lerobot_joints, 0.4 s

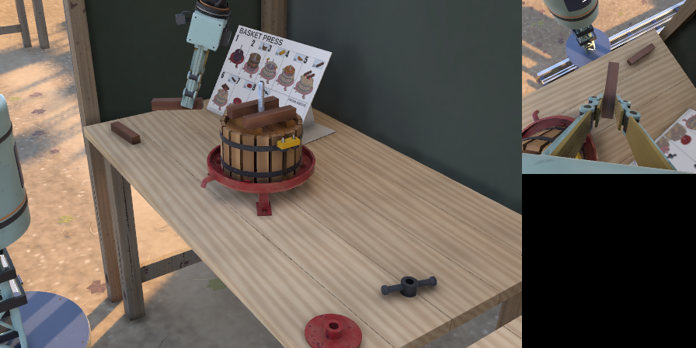R joints 14 37 118 9 41 15, 597 -106 946, -23 17 -96, 60 80 0, 27. Torso joints 153. Camera -70 -1513 1531, 47 74 -47, 84 -54 0
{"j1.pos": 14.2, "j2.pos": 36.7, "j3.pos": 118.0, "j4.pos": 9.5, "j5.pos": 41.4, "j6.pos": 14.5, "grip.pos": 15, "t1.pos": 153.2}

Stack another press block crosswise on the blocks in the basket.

{"j1.pos": 20.8, "j2.pos": 33.4, "j3.pos": 111.7, "j4.pos": 10.5, "j5.pos": 49.1, "j6.pos": 22.4, "grip.pos": 0, "t1.pos": 153.2}
